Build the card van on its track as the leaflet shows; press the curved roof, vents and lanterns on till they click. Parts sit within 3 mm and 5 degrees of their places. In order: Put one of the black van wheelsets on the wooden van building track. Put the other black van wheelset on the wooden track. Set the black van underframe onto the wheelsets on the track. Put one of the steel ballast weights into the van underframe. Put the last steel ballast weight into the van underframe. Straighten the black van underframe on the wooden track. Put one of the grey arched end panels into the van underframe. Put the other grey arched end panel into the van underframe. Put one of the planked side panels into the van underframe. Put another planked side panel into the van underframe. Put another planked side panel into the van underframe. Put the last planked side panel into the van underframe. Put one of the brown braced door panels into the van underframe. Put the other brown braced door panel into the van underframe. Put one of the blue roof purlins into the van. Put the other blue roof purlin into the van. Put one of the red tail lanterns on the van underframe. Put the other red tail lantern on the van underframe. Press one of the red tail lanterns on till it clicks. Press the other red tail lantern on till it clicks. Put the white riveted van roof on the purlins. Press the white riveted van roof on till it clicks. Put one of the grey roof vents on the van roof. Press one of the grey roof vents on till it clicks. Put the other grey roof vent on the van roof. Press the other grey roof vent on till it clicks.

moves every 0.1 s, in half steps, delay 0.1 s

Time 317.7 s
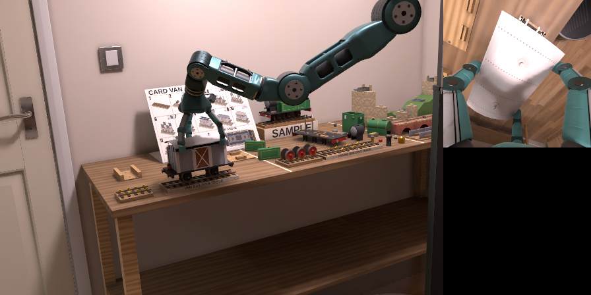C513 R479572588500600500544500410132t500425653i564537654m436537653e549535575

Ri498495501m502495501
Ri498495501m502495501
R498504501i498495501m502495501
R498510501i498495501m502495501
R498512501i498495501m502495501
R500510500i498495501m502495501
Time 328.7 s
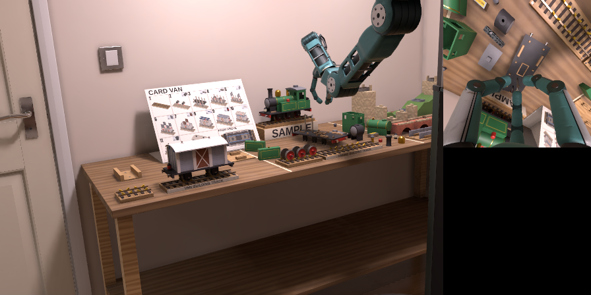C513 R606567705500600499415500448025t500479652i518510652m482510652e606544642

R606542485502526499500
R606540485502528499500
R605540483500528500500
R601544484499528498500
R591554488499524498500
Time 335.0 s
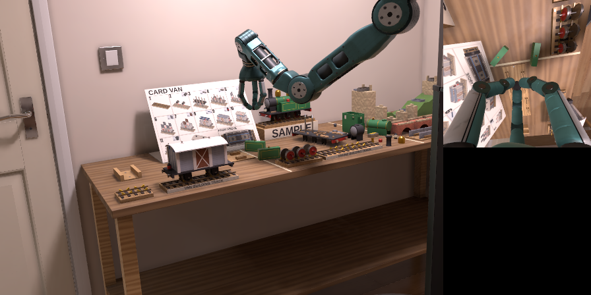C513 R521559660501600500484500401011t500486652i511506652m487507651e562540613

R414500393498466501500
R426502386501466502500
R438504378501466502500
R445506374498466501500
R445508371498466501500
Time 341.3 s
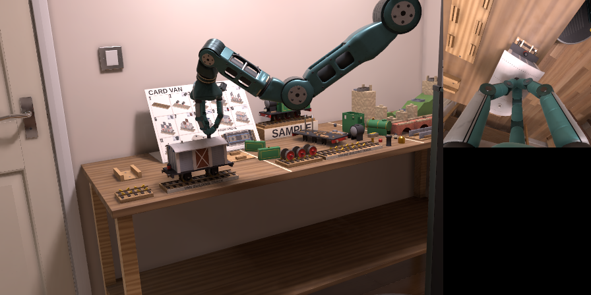C513 R487565598500600500543500410000t500493653i506504653m493504653e552539580

hold
R499512503
R499516503
R500520504
R500522504
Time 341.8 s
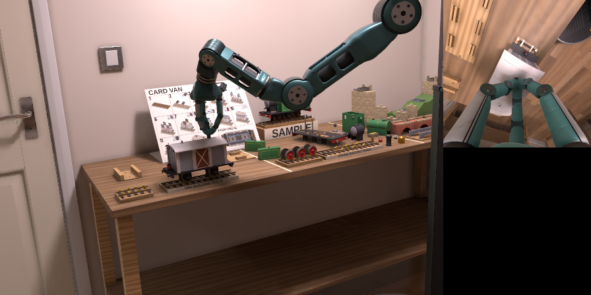C513 R487565597499600500543500410000t500493653i507504654m493504653e552539580

R499526506
R499528506501500497500
hold
hold
R499518503
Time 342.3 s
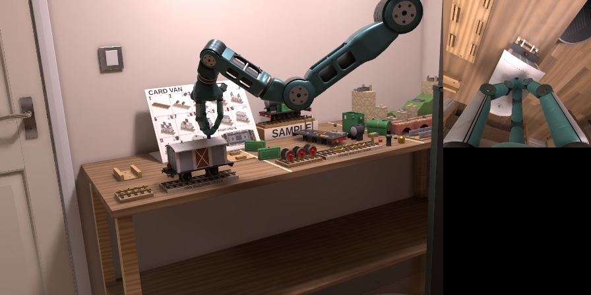C513 R487565598498600500543501410000t500493653i507504654m493504652e552540580

R501506502
R498494501
R498482501
R500468500
R503464498t500508496m509495495
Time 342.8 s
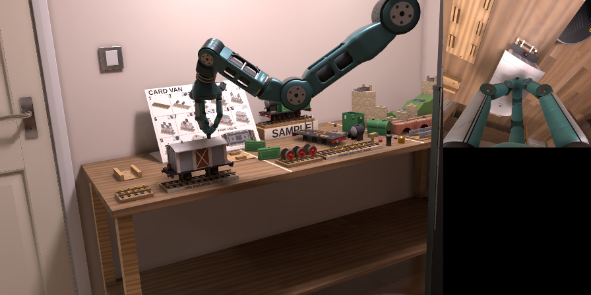C513 R487563598500600500543500410000t500493653i506503654m493504653e551538580

R501474497t500509495i488493492m510494494
Rt500510495i487492492m512493494
Ri486492491m513493493
Rt500511494i485491490m514492492
R505502497500498500500
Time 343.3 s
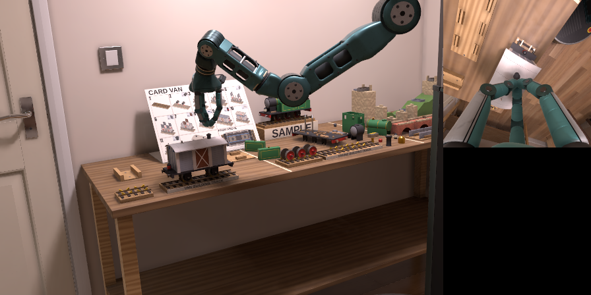C513 R487559598500600500543500410000t500493653i506503654m494504653e550536580

R526512474500490500500t500505496i492495493m507496494
R551524446500480500500t500493498i504502497m496502498
R573534421500470500500t500486500i512507499m488507500
R586538408500464500500t500486501i513507501m488507501
R591540405500462500500t500491501i510506501
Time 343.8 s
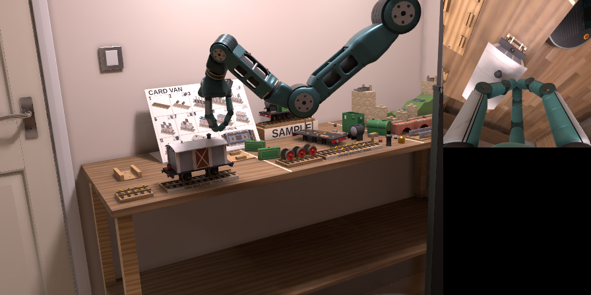C513 R499564585500600500557500418013t500484652i512507652m488507652e562550573

R592540407499460498500
R595540410499460498500
R597540413499460498500
R601540416499460498500t500501500
R604538418499460498500
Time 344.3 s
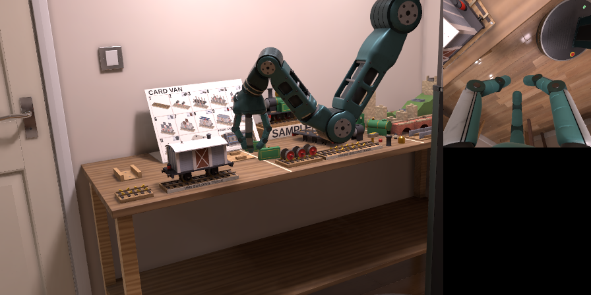C513 R523574561499600500583501444027t500478652i519511652m481511653e585565565

R606538421499460498500i499500500
R607536426499460498500
R609536429499458498500
R612536430499456498500
R615536430499454498500
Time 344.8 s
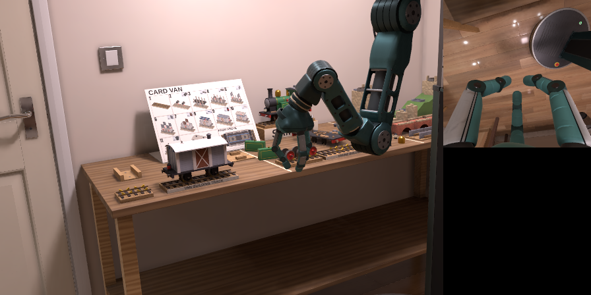C513 R552584542499600500598501478026t500479652i518511652m481511653e609573567

R616534432499450498500
R615534435499448498500
R615534435499446498500
R619536437499444498500
R619536437499442498500
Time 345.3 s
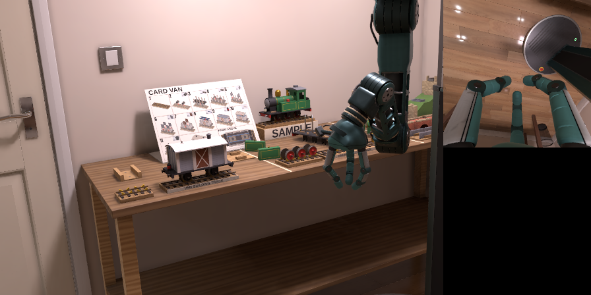C513 R582593525499600501597501524026t500479652i518511652m481511653e622575577

R620534439498442497500
R618532440498444497500
R607530445499452498500
R587524455499462498500
R551514473498478497500
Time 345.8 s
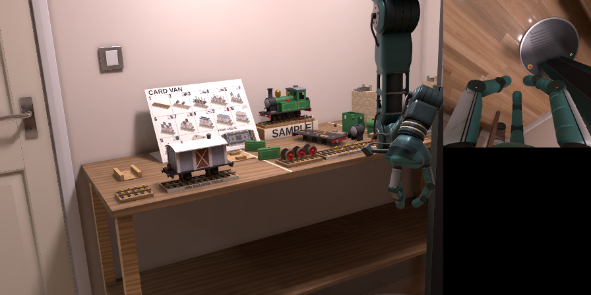C513 R612601510499600501575501567026t500479652i518511652m481511653e622575579

R519506488
hold
hold
B500500499
B500500492
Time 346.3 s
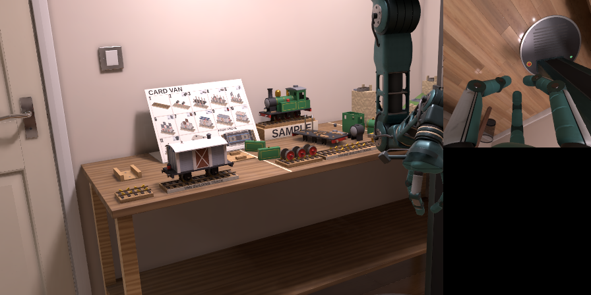C513 R616602508500600500570500571026t500479652i518511652m481511653e622575579

B500500478
B500500461
B500500447
B500500437
R498500501 B500500429
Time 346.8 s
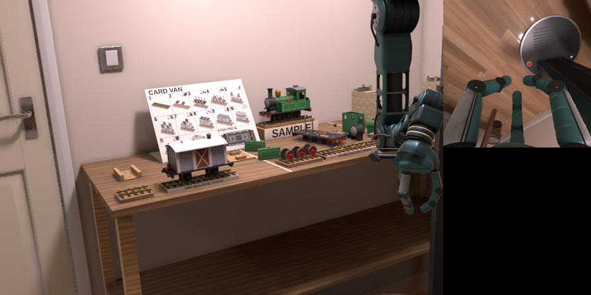C513 R608602512500600500579500562026t500479652i518511652m481511653e622575581

B500500426
B500500427
B500500432
B500500441
B500500452
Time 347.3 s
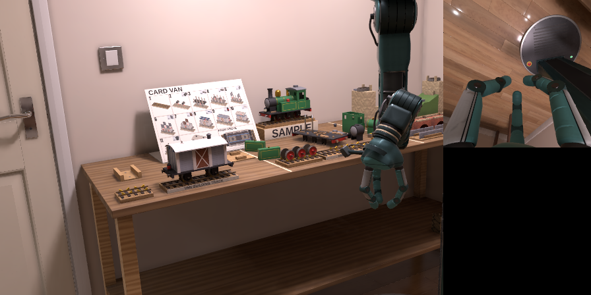C513 R592602523500600500592500540026t500479652i518511652m481511653e624575586

B500500467
R501500498 B500500482
B503500491
R501500498 B511500487
B522500473
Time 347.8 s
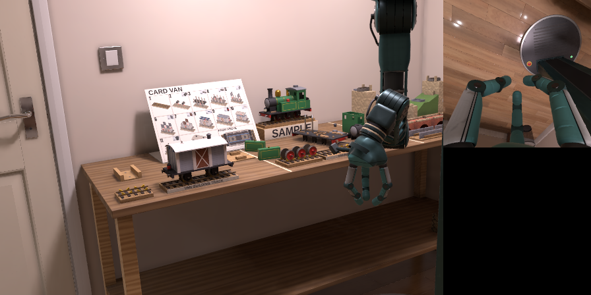C513 R587602527500600500595500531026t500479652i518511652m481511653e624575588

B533499457
B543498444
R495500504 B550497435
B555496429
B558496425
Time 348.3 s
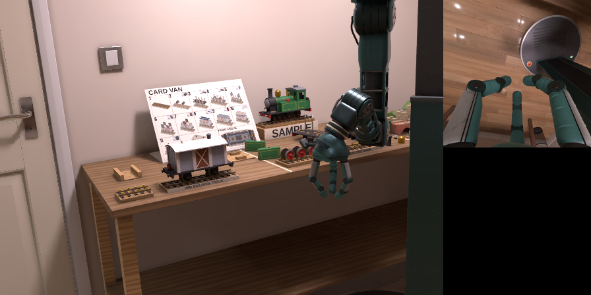C513 R563602550500600500599500513026t500479652i518511652m481511653e609575605

B559496425
B557496427
B553496431
B548497440
B540498451
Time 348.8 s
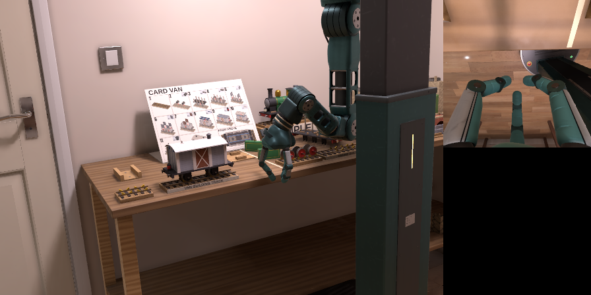C513 R535602591500600499599500486026t500479652i518511652m481511653e595575631

B530498463
B518499476
R502500496502500500500 B508499491
hold
hold
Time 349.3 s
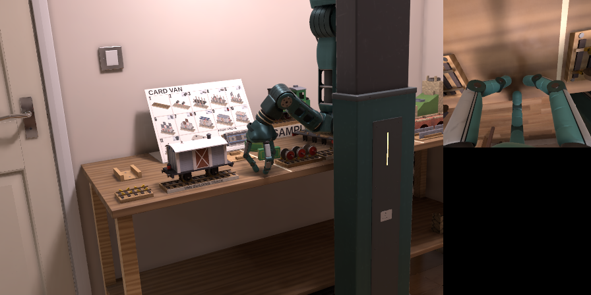C513 R528602608500600500597500477026t500479652i518511652m481511653e592575640

hold
hold
hold
hold
hold
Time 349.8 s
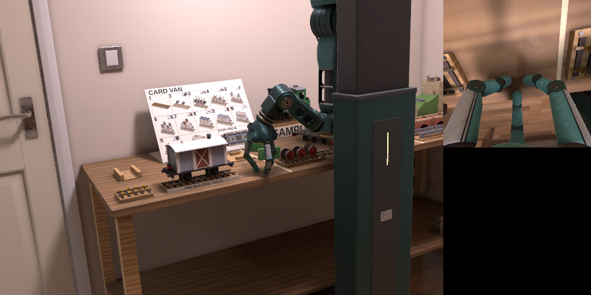C513 R528602608500600500597500477026t500479652i518511652m481511653e592575640

B500500500
R500492500e500492500
R500480500e500480500
R500466500e500466500
R500456500e500458500
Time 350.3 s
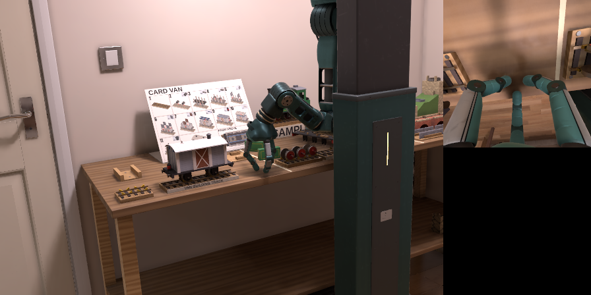C513 R528599608500600500597500477026t500479652i518511652m481511653e592571639

R500446500e496454496
R500448500e496456496
R500454500e498458498
R500458500e500458500
R500458500e500458500
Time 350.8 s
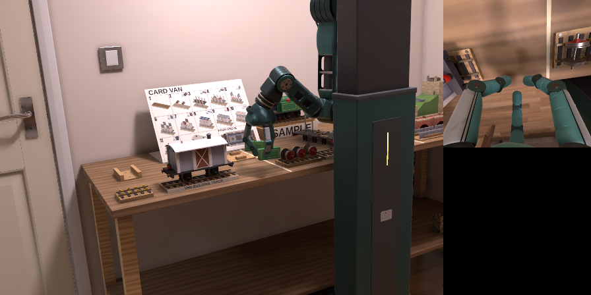C513 R528586608500600500597500477026t500479652i518511652m481511653e591560639

R500460500e500458500
R500460500e502458502
R500456500e500456500
R500458502e502456500
R500458500e500458500
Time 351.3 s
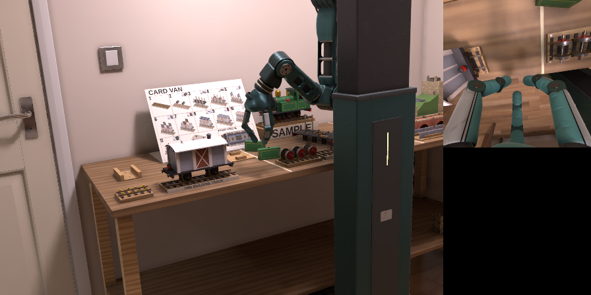C513 R528575608500600500597500477026t500479652i518511652m481511653e591548639

R502460500e502458502
R500466500e504458504
R500482500e506468504
hold
hold
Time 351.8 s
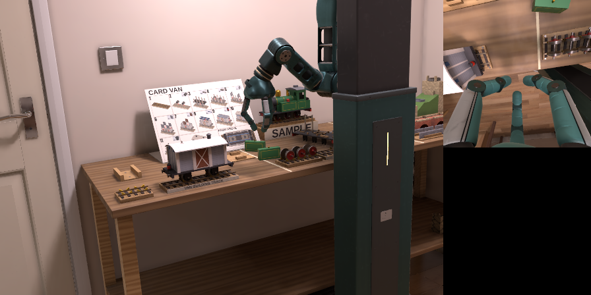C513 R529567608500600500597500477026t500479652i518511652m481511653e592540640

hold
hold
hold
R490482512500508500500
R476466528500518500500
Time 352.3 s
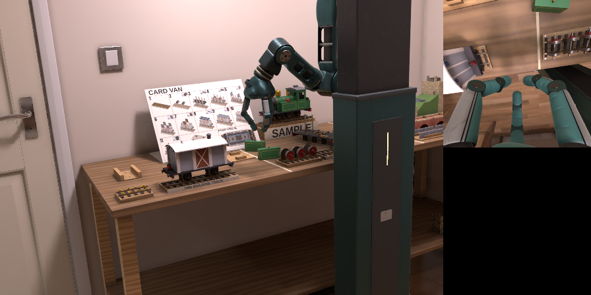C513 R528566609500600500597500475026t500479652i518511652m481511653e591540639

R451470559500536500500
R427484587500552500500
R417494607502560500500
R422496615502560500500
R448494625502556500500
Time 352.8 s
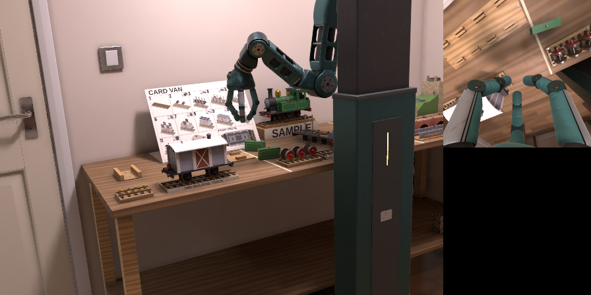C513 R511562631501600500577499436026t500479652i518511652m481511653e578539635

R476492634502552502500
R498490638502548502500
R510490638502544500500
R514490638502542500500
R516490638502542500500
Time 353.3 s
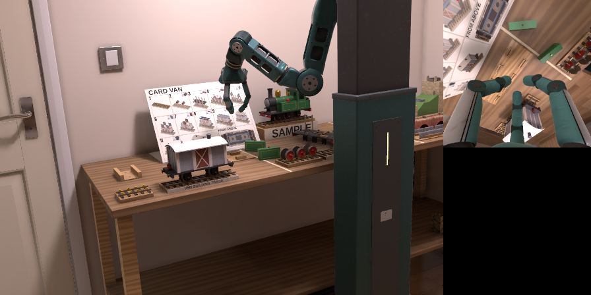C513 R509559666500600499543499410026t500479652i518511652m481511653e571538642

R524490636502540500500
R538490633502538500500
R558488627502536500500
R574486619502536500500
R580486613502536500500
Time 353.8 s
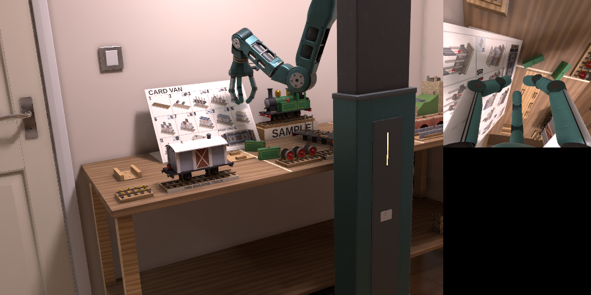C513 R521556700500600499510499401026t500479652i518511652m481511653e569536654

R584486611502534498500
R584488611502532498500
R584486611502530500500
R584486611502528500500
R586486609502528498500
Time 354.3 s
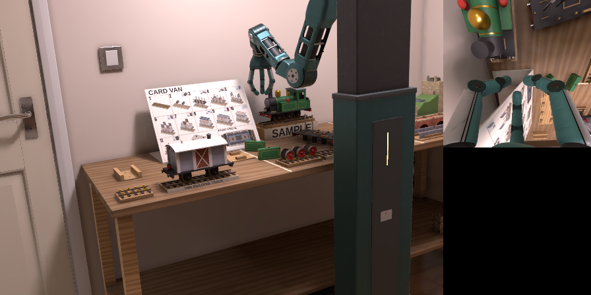C513 R543552729499600499481499402026t500479652i518511652m481511653e571533668

R593486599502528498500
R609486593502530498500t500489505
R621490578500532500500t500489505
R635492588506536496500t500497501m518489496
R639492576500536498500m522487494
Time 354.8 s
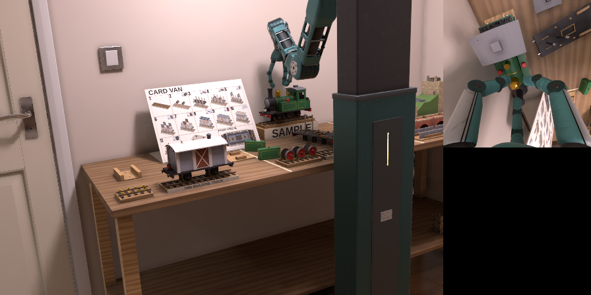C513 R570548750499600500456499410031t500477653i518511652m476514654e579527682

R633486560500532498500t500501499m506496498
R625480544502530498500m501500500
R621478540504528498500
R621480548502526498500
R623488556500524498500
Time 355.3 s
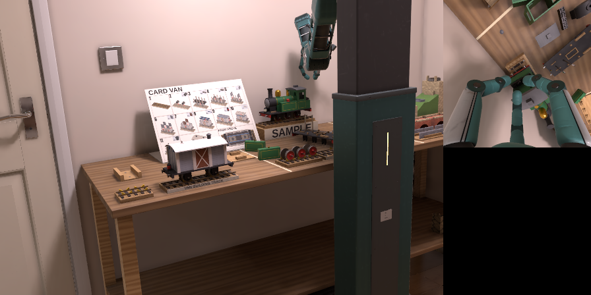C513 R604544764499600500434500425026t500478652i518511652m482510653e592520695

R611514552500522500500
R593540539502518500500
R556558519502510498500
R522566506502504498500
R502566500
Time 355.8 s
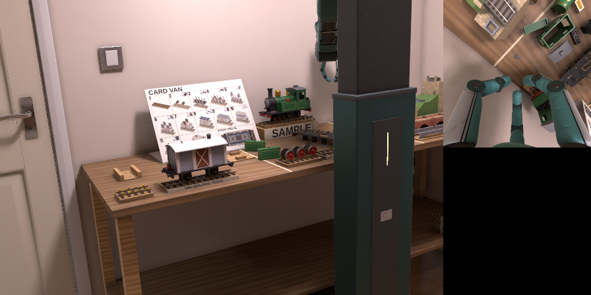C513 R624554772499600499425499434026t500478652i518511652m482510653e601515699

R498554502
R498532502
hold
hold
hold
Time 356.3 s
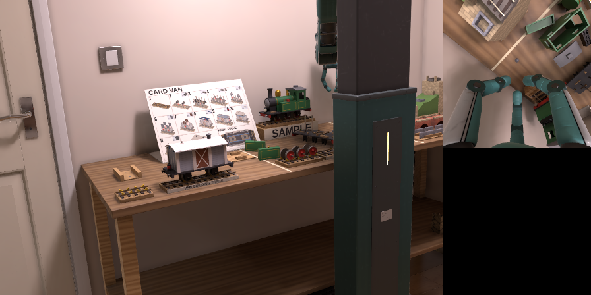C513 R624561773500600500425500434026t500478652i518511652m482510653e601517697

hold
hold
R500504502
R500512502e500512500
R500524500e500528500
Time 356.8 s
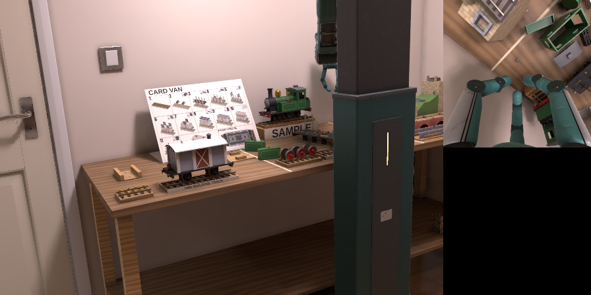C513 R624562773500600500425500434026t500478652i518511652m482510653e600517697

R500538498e500542500
R500550500e500546498
R500556500e500546498
R500550500e500544498
R500544500e500542500
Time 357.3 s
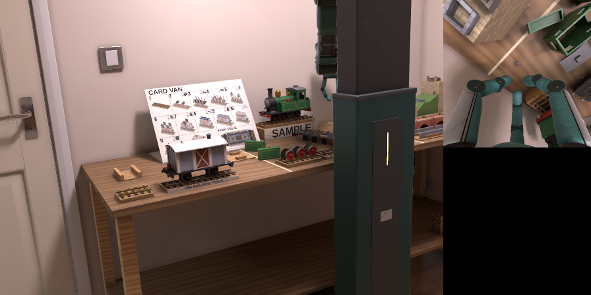C513 R624575773500600500425500434026t500478652i518511652m482510653e600529697

R500540500e500542500
R500540500e500542500
R500540500e500542500
R500542500e500542500
R500542500e500542500
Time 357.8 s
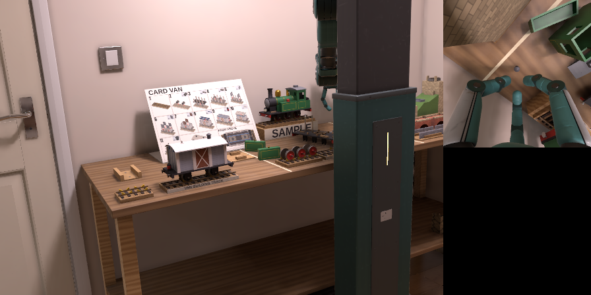C513 R624586773500600500425500434026t500478652i518511652m482510653e600540697

R500542500e500542500
R500540500e500542500
R500536500e500542500
R500526500e500540502
R500512500
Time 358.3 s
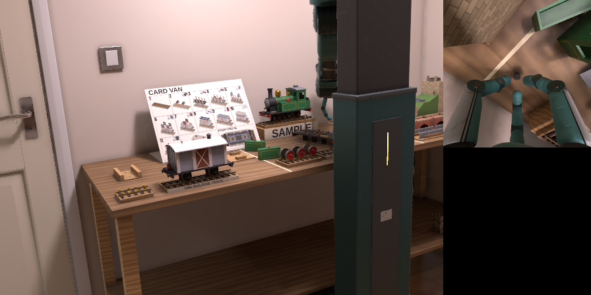C513 R624596773500600500425500434026t500478652i518511652m482510653e601551697

hold
hold
hold
hold
R502518500
R504534498
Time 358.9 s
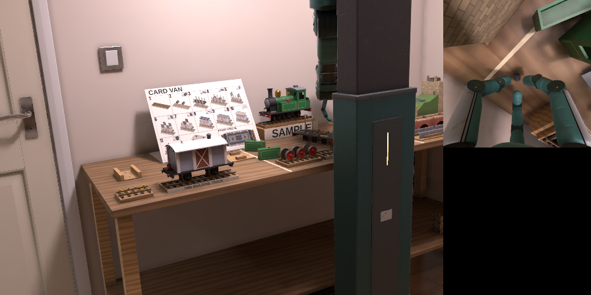C513 R624596773500600500425500434026t500478652i518511652m482510653e601552697

R504534498
R502522500
R500512500
hold
R500500500
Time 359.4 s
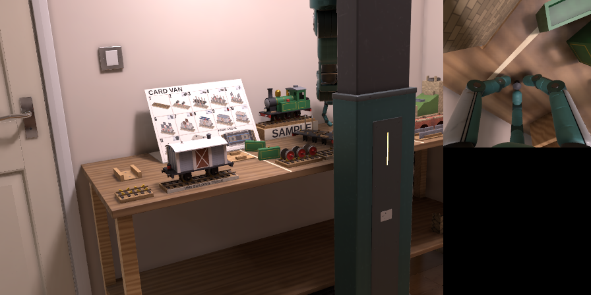C513 R625603772500600500425500434026t500478652i518511652m482510652e601552696

hold
Rt500502500i498499500m502499500
Rt500504500i496498500m504497500
Rt500504500
Rt500504500i496498500m505497500
Rt500504500i496498500m505497500
Rt500504500i496498500m505497500
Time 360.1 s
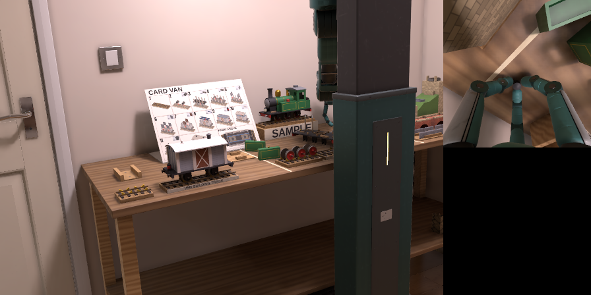C513 R625602773500600500425500434015t500484652i514508652m487507653e601552696

Rt500502500i496498500m503499500
Rt500502499i496498498m504498498
Rt500506497i492496495m508495495
Rt500509495i489494493m512493492
hold
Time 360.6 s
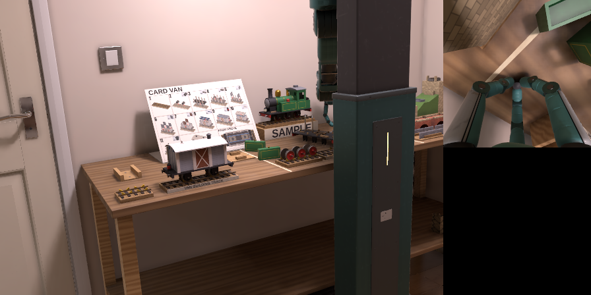C513 R625603773500600500425500434011t500485652i512507652m489506652e601552696

Rm510494494
hold
hold
R500480500
R500454500
R502412498500502500500
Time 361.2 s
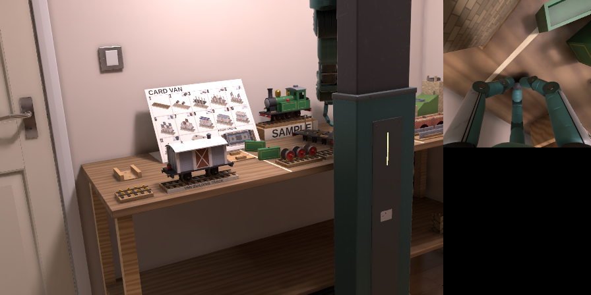C513 R625600772500600500425500434011t500486652i512507652m489506652e601552697

R510382492500504500500
R538380469500510500500
R565400445498518500500
R587424427498526500500
R595440417498528500500
